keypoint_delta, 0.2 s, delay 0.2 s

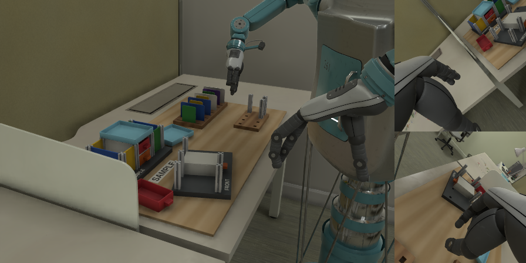R 132 373 1207, -3 100 -8, -29 -9 -95, 12, tips 16 28 124, 15 66 125, 6 43 74. L 183 256 469, 0 100 0, 91 0 -40, 96, tips 15 12 123, 21 -106 124, 4 -106 125. Base. Camera 1278, 1 40 92, 100 -2 0

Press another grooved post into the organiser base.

R550508586505499506498499499t500500500i500499500m500500500 L500500500 B500500500
